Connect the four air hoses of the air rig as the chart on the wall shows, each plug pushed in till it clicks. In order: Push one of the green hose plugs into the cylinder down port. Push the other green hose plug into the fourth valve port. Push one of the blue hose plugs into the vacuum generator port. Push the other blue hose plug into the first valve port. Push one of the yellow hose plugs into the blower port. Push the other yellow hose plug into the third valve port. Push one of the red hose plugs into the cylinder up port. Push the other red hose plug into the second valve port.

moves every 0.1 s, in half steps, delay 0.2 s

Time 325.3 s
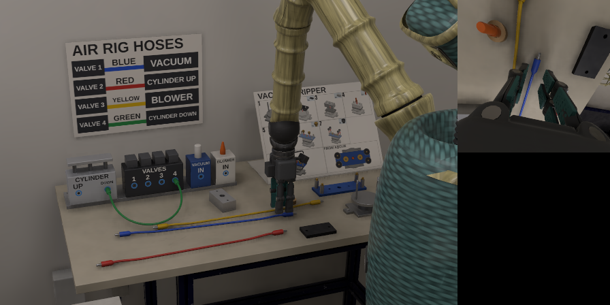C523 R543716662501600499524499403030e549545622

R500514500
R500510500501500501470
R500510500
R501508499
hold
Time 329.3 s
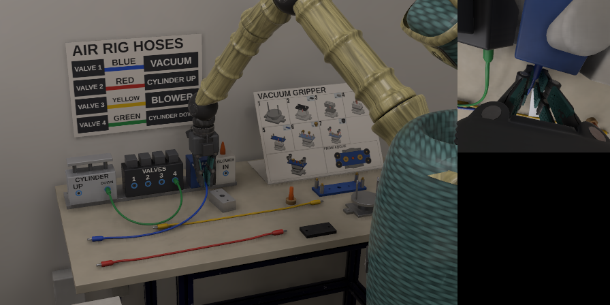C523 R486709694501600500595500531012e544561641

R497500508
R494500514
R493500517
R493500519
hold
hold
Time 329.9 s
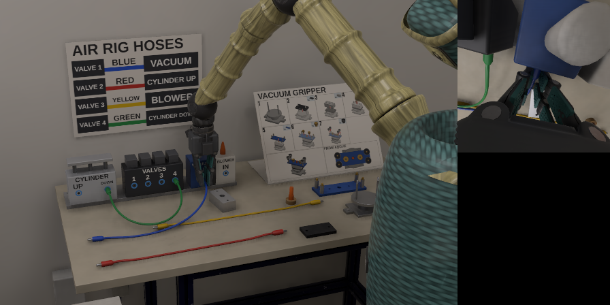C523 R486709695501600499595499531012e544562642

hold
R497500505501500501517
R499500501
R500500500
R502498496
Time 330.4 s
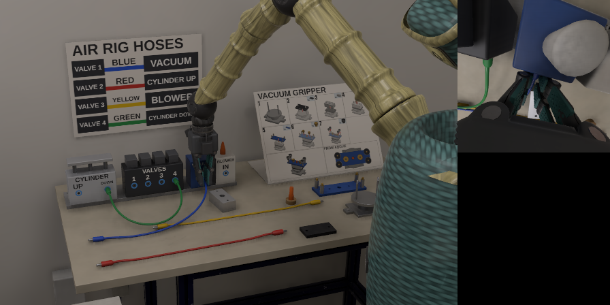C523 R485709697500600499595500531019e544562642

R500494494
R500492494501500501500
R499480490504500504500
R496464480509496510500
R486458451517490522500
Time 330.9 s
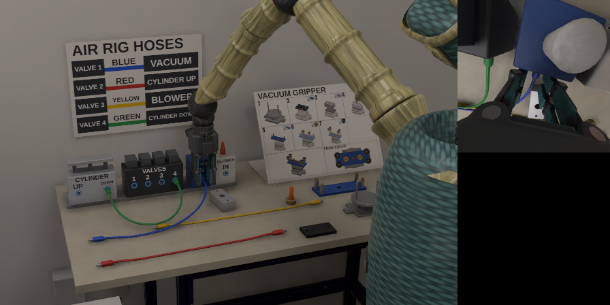C523 R485708696499600500595501531030e545560641

R473460425526482533512
R456472405533470535500
R438486397536458532500
R420500395536446522500
R408506400533438510500
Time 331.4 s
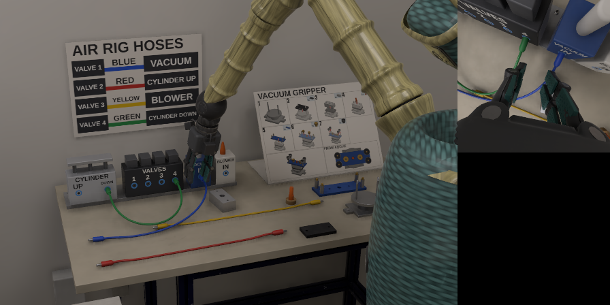C523 R478700679474595519586514549042e548546625

R398512406530432498500
R392516411528430489500
R387520415524430482500
R386520420517430477500
R389520420509432471500
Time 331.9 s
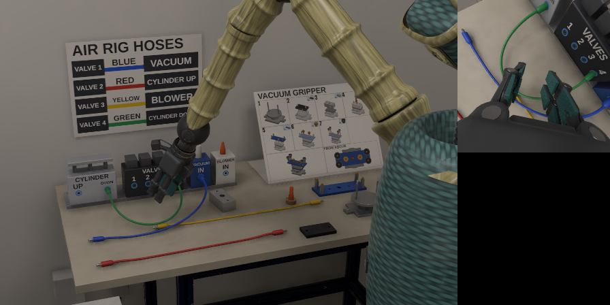C523 R452702653459588523542496591042e531551608

R395520424504438465500
R412518434493454458500
R432514445486468454500
R461506465484480458500
R484502482488488468500
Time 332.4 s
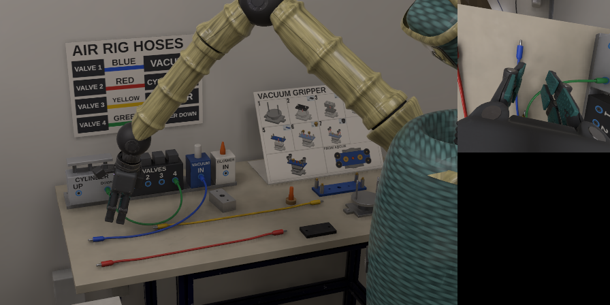C523 R425708633481598508486489599042e521570621

R496500493493496483500
Re498514513
hold
hold
hold
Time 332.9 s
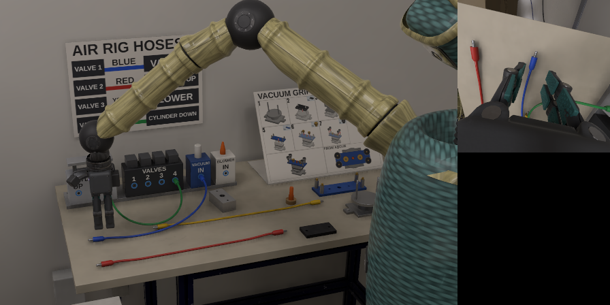C523 R421708629500600500478500598042e517578625

hold
R502512496500500500488
R503526492
R503538492
R502540493
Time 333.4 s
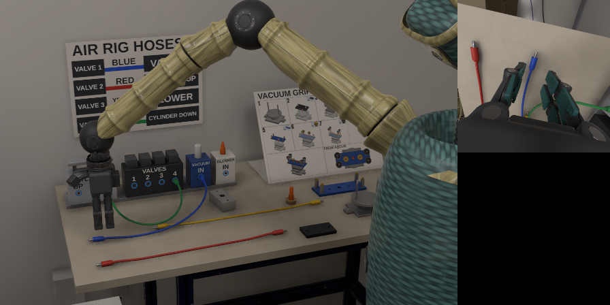C523 R421710629500600500478500598030e516579625

R502532496
R500522497
R501516499
R501512499500502500470
R501508499
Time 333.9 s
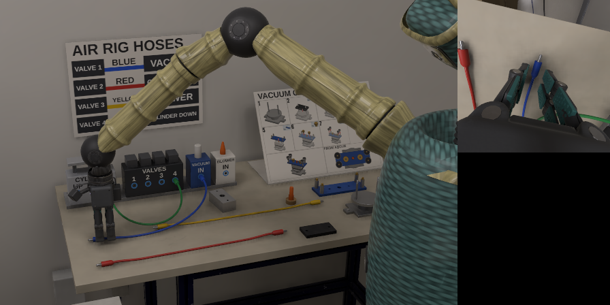C523 R422718628500600500478500598030e514583624

R500506500
hold
hold
hold
R502480506500508500500
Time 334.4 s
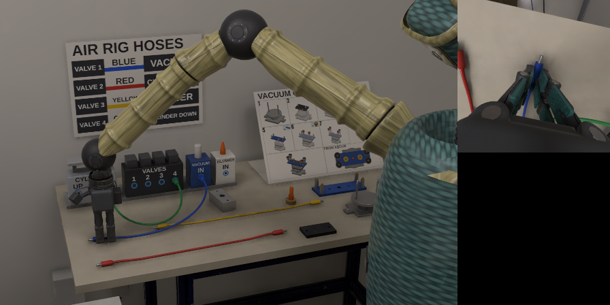C523 R422720628500600500479500598012e513584624

R508460515500518500500
R514446528500534500500
R522446540500548500500
R523454547500554500500
R524464551501556499500
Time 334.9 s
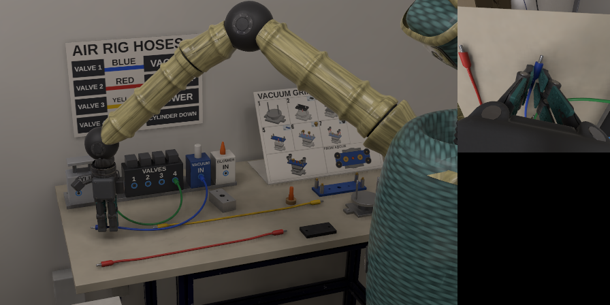C523 R425711633499600499502501600012e518577624

R524472554500558497500
R524478554501558499500
R528486561500558500500
R530492570500556500500e513494515
R532504587500556500500e511506525
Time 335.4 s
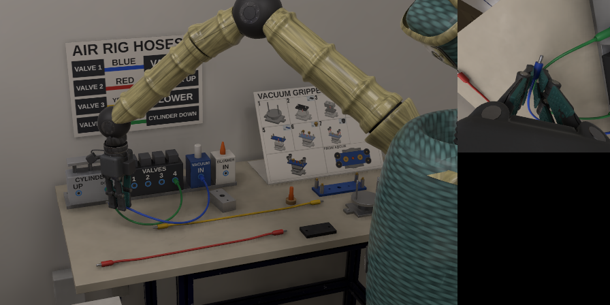C523 R430704646500600500548500587012e521571623

R535518597501556499500e504516526
R530526585501556499500
R522526564501556499500
R512516535501546499500
R506506513503534500500
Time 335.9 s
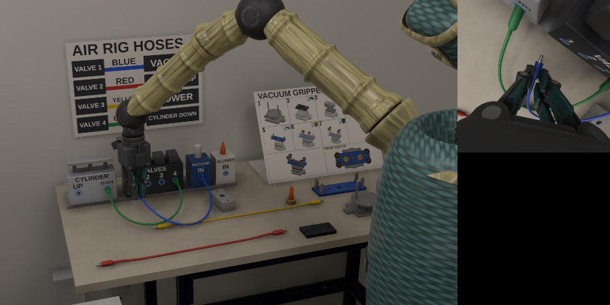C523 R439708670500600499589500546012e522574628

R500498503501518501500
R500498500500506500500
hold
hold
hold
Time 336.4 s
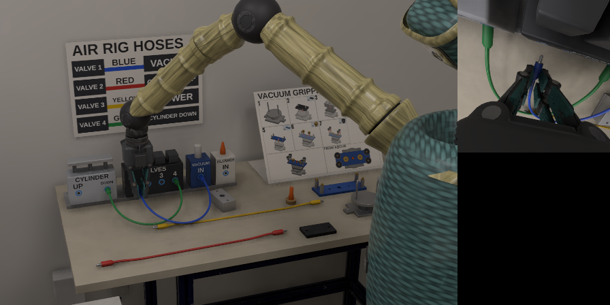C523 R440709673500600500595500531012e521575627

hold
R494498502
R490500509
R488502513
R491502516
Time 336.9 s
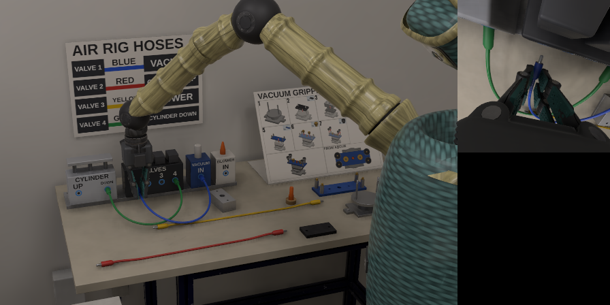C523 R439709673500600500595500531012e521575627

R493500517
R495498515501500501500
R497498508
R497498505
hold
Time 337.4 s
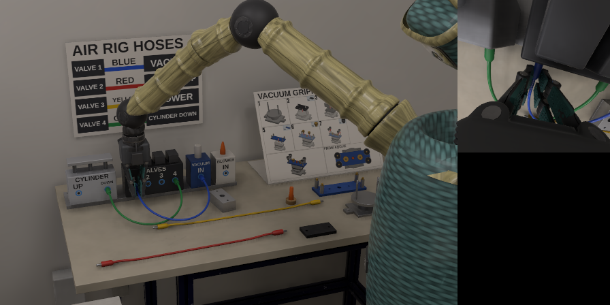C523 R437709677500600500595500531012e520579629

hold
R497498508
R494498514
R492498518
R493498517
R493498517
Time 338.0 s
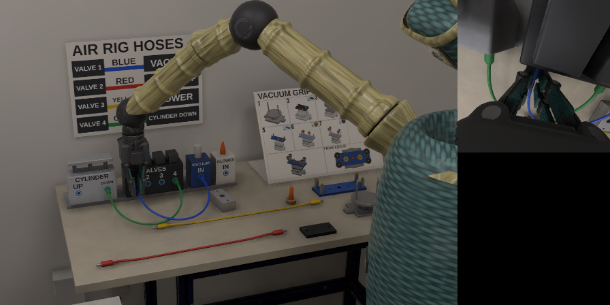C523 R436709678501600499595500531012e519580630

hold
hold
R498498504501500501518
R499498501
R500500497
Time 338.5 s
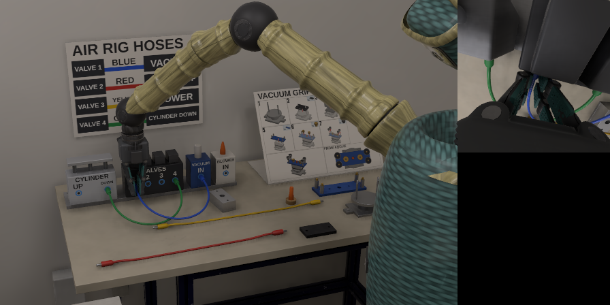C523 R436709680500600499595500531017e520581631

hold
R500496494
R502494496501500501500
R509480495505498506500
R519464488508498512500
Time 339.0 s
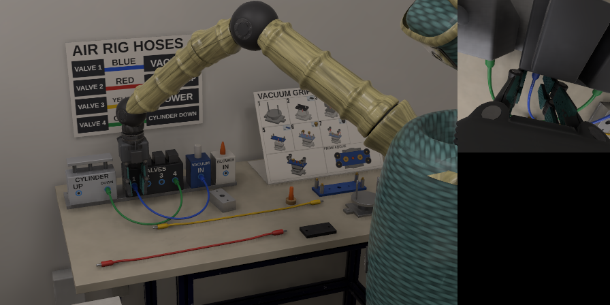C523 R436709679500600500595500531031e520580630

R544456474516498524500
R570462467523502535512
R596472466526512541500
R611482468524522543500
R625490478516534539500
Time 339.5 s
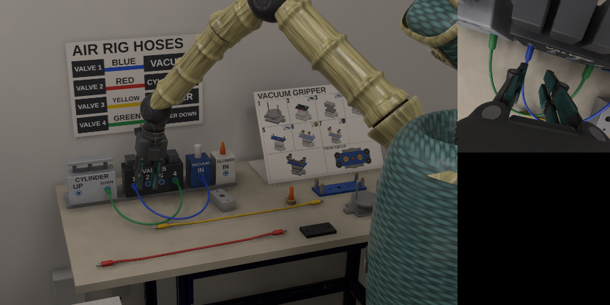C523 R450700673475596516593519530043e534556622

R633494487506546537500
R639500497495556534500
R641502506487564530500
R640504510480566526500e582474550
R638504514476566524500e593480559
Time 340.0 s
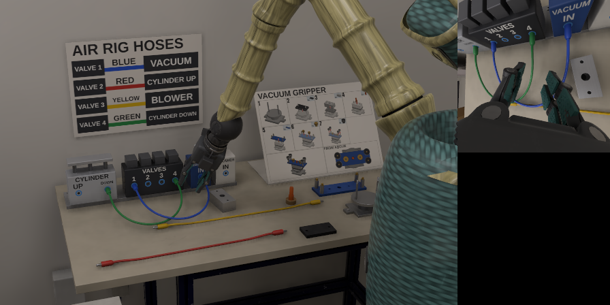C523 R486699671457583536586549490043e552542621

R638504517473568521500
R641504517471568518500
R641504517470564511500
R639502515467558502500
R638500511465550491500
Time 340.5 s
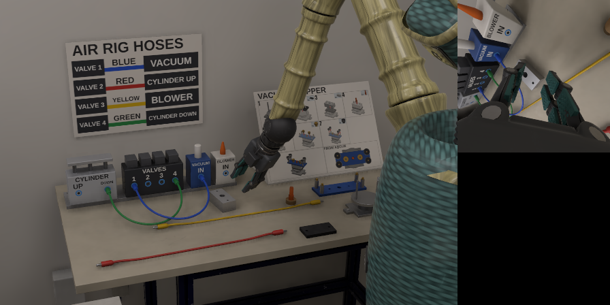C523 R520699675463584540556554437043e575538635

R638498508461540481500
R627500508458526473500
R607506509456514469500
R574510511461506471500
R543512512470502478500e419526497
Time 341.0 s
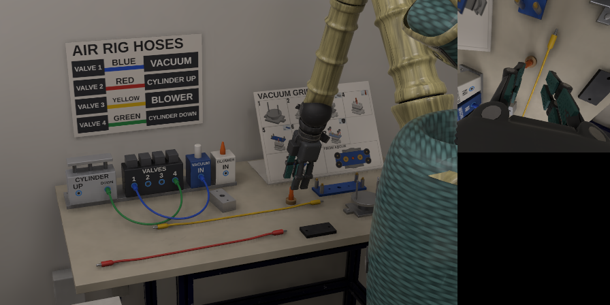C523 R559700677489598515532517407043e582532628

R522508510482500486500e453522507
Re476512503
R501500501
hold
hold
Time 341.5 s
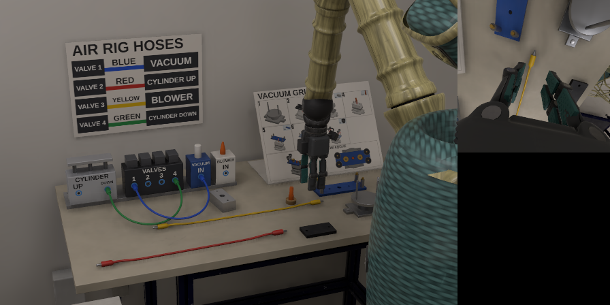C523 R566702679500600500531500405043e572536629

hold
hold
hold
hold
hold
hold
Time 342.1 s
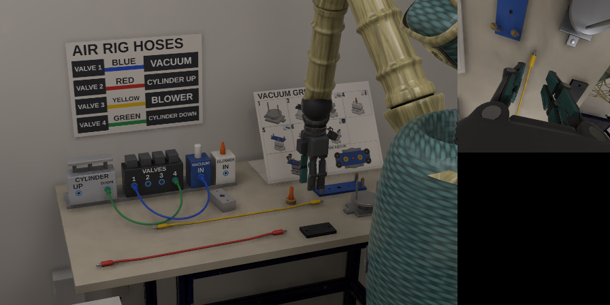C523 R566703679500600500532500405043e571536628

R499500499
hold
hold
R500514503500500500488
R500528506
R498540507500502500500
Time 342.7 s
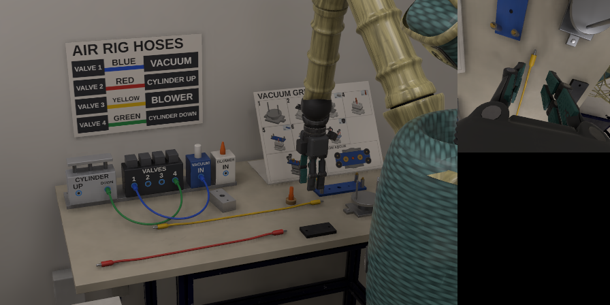C523 R565703679500600500532500405042e571536629

R498546507
R498546504
R498542504
R500532503500502500500
R500524500
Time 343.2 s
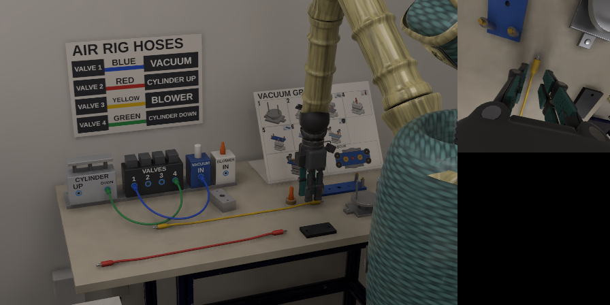C523 R565715681500600500531500405031e569545641

R499516499
R499510499500500500470
R500508500
R500508500
hold
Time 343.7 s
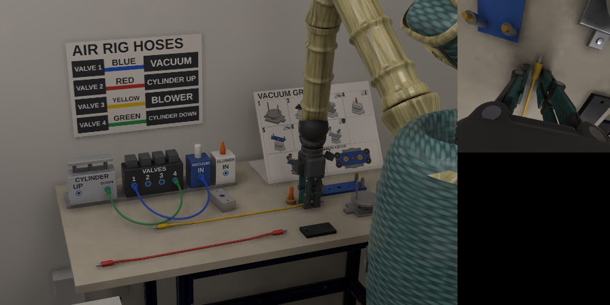C523 R565720681500600500530499405013e568548645

hold
hold
R500480497
R499452496501498501500
R495424491503498503500
R491404487504498502500
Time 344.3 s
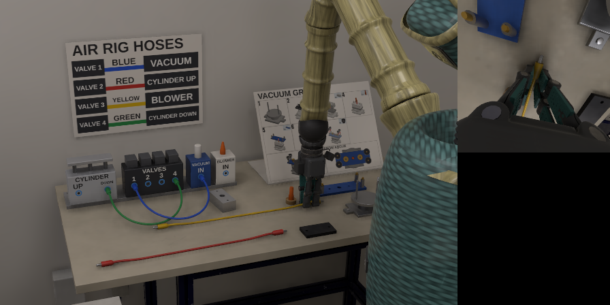C523 R565717681500600500530500405012e569544641

R478390485505496503500
R464386489508492503500e513436385
R448394501508488503500
R431410513505482503500
R410432529505476503500
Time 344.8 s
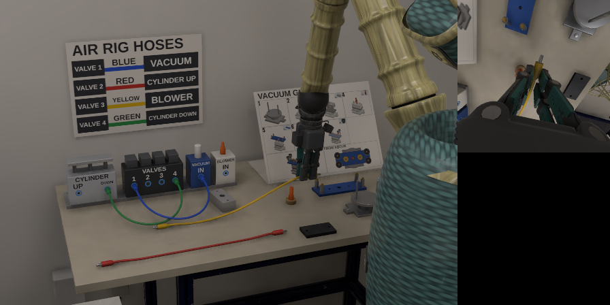C523 R559690678497600506535507406012e572528613

R391452540507472502500
R381472547507470502500
R377488548505468503500
R384508541504466502500
R396524533503464500500
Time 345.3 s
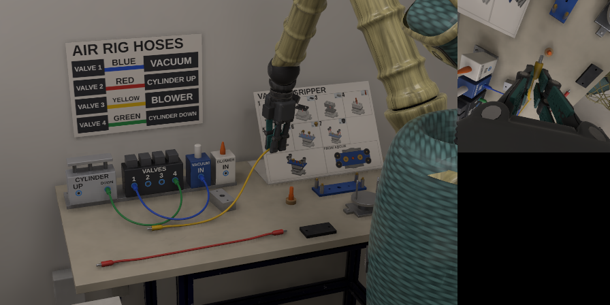C523 R532676687494599510556512418012e563530608

R414544518501464499500
R436558503499464496500
R465572494495458494500
R486580491493450493500e496542573
R502576496495444494500e508538576
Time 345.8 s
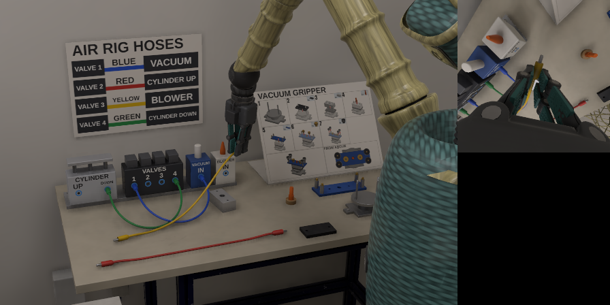C523 R509686693494600508580509441012e553541620

R507562505495442494500e513534569
R508546506496442496500e518530562
R507540507498442494500e519528555
R502532506497442497500e521526551
R500526506499446499500e520522544
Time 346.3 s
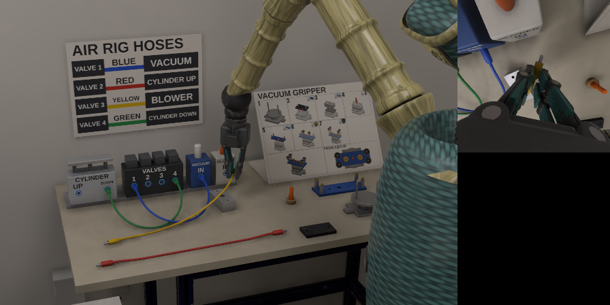C523 R509704693498600501599502489012e556550638

R497518503500454500500
R496512501500466500500
R496504498500480500500
hold
hold
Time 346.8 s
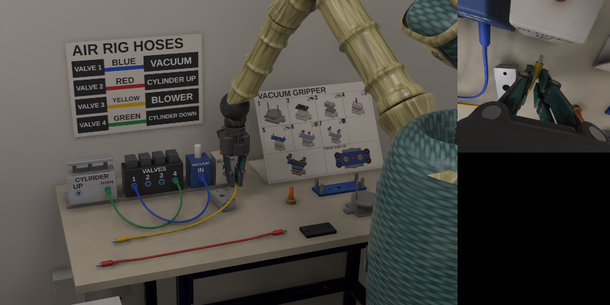C523 R508710694500600500595500530012e559554646

hold
hold
hold
R495498507
R491498516
R489498521
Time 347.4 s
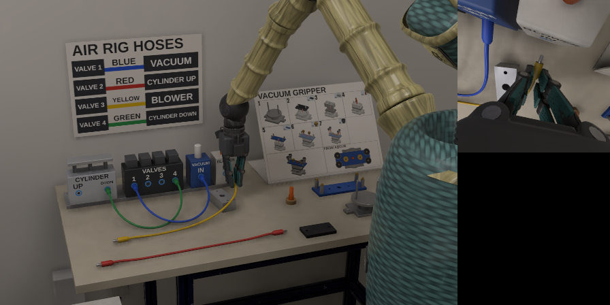C523 R508709695500600500595500532012e559554646

R490500522
R493498522
R495498518
R497498511
hold
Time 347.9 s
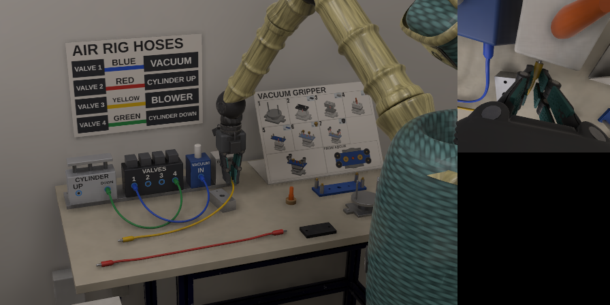C523 R506709700500600499595500532012e559557649

hold
hold
R498500507
R495500512
R493500517
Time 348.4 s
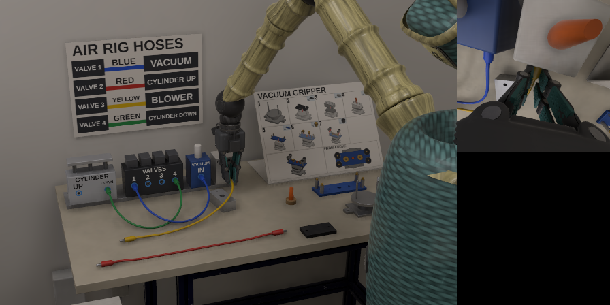C523 R505709701500600499595500532012e559558649

R493500519
R493500519
hold
R497500511
hold
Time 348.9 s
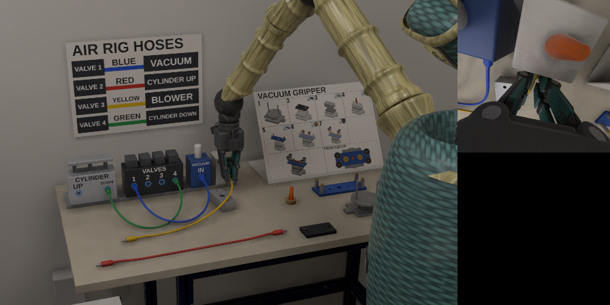C523 R505709703501600498595500532012e559559650

R497500511504500502518
R497500505
R502502493
hold
R502494493
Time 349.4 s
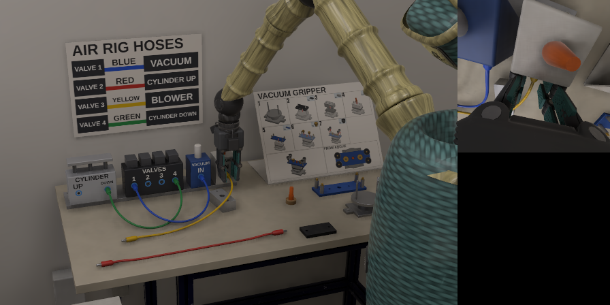C523 R504710704500600500595500532031e559558650

hold
R500496497
R498478489504498504500
R493460477509492510500
R483452451520482520500
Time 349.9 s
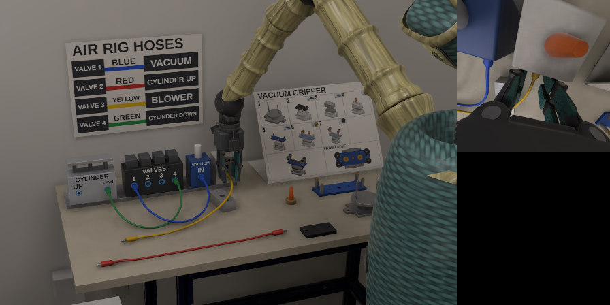C523 R505709703500600500595500532031e560556648

R470456425530472527511
R455468407537460529500
R441480397541450525500
R425496395537440515500
R411508394534434505500
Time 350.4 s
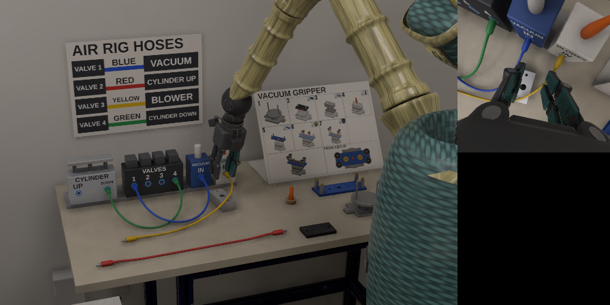C523 R497698686476595521582508556042e559542629

R401520401530430495500
R395526406525426486500
R392528409518426478500
R392528411514426474500
R395528412506430471500
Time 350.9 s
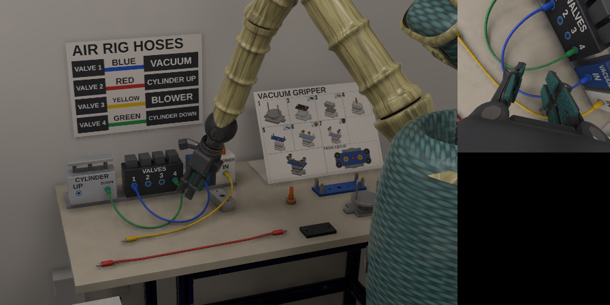C523 R472702659462589526532486594042e538546609

R399524410501434467500
R417514421492444461500
R439504437486456457500e498580622
R464500462484470461500e496576597
R484500482485482468500
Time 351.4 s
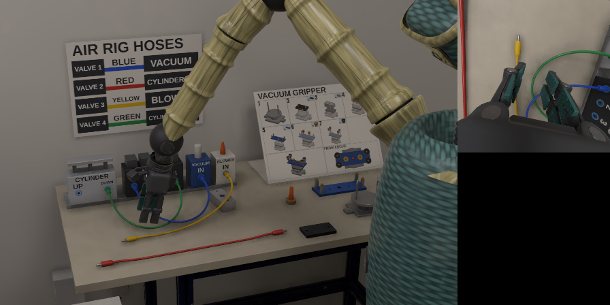C523 R447709635481598509470485594042e533561628

R496500493491492481500
hold
hold
R501500499499500501500
hold
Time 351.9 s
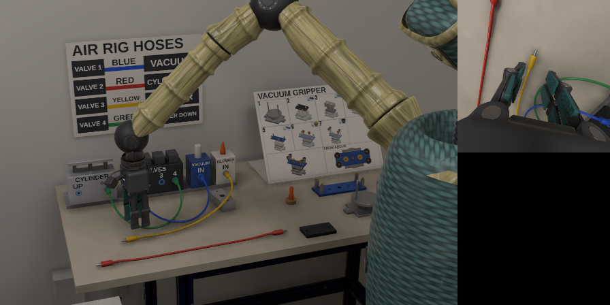C523 R443709631500600500457500590042e531569635

hold
hold
hold
hold
R500512494500502500489
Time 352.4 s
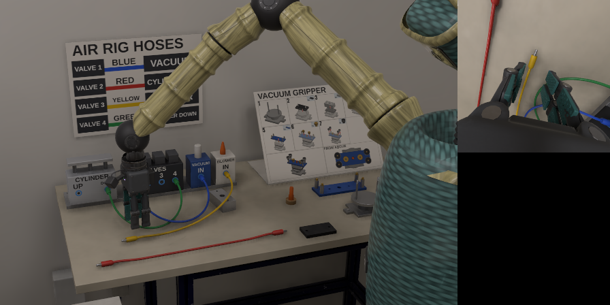C523 R443709631500600500457500590042e532569636

R501524489500504500500
R501536486501506499500
R502538487501506499500
R502532493
R501524499
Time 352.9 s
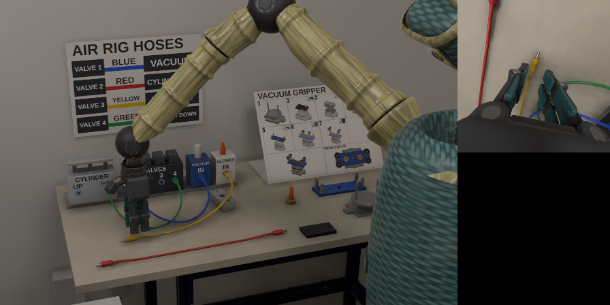C523 R443714630500600500459500591031e529571634

R500516500
R501510499500500500469
R501508499
R500508500
hold
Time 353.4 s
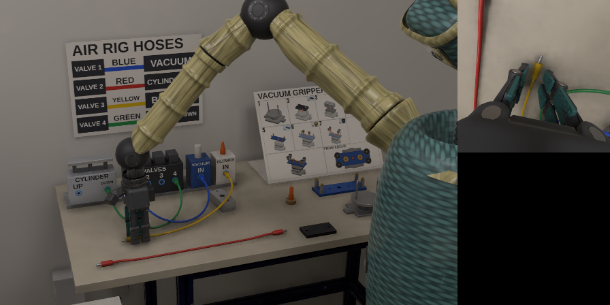C523 R444720629501600500461500592024e525574633

hold
hold
R502480506500510500500
R506458516500520500500
R512444529500534500500
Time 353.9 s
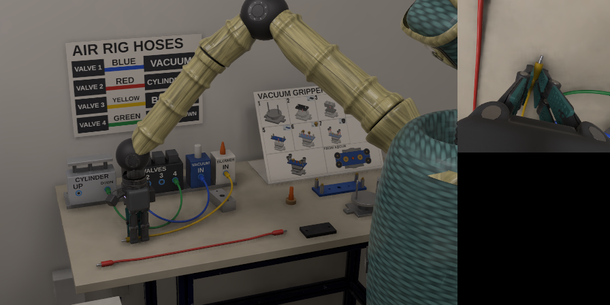C523 R444720629500600500461500592012e525574633

R517444541500548500500e531462499
R518450551500556500500e530466500
R519460555501558499500e524470497
R522468561501558499500e520476496
R523474568500558500500e516482497
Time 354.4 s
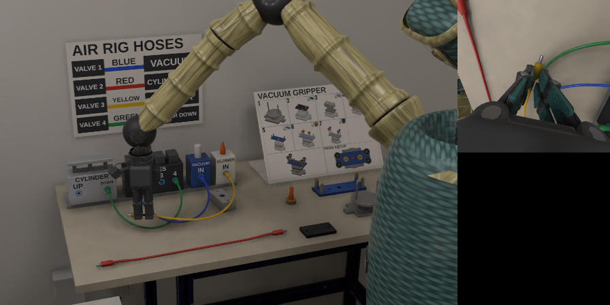C523 R448706641500600500506500600012e534564633

R524480581500558500500e515490505
R526486592501558499500e515498514
R523498592501554499500e507508517
R518510583501550499500e496514514
R512522564501550499500
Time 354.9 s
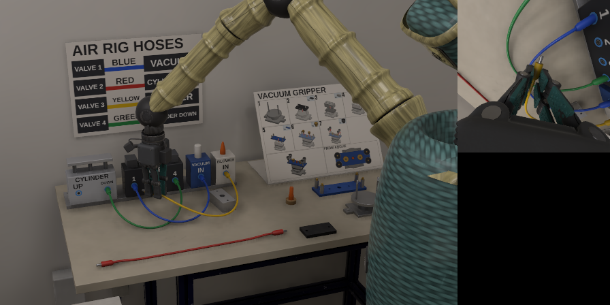C523 R454701661500600500552500585012e538562634

R510528550501554501500
R513528539501558501500
R518520535501556499500
R518512527501544499500
R513508518500532500500
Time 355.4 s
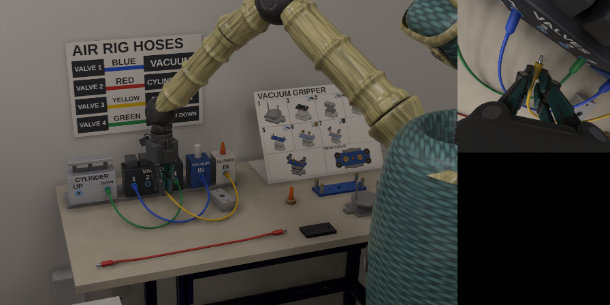C523 R458708677500600500589500545012e534567636

R508504509
R503500503500504500500
hold
hold
hold
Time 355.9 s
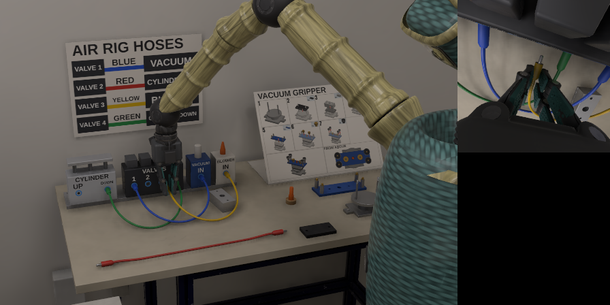C523 R460709680500600500595500532012e533567635

hold
R496500504
R490500509
R488498513
R489498515
R492498515
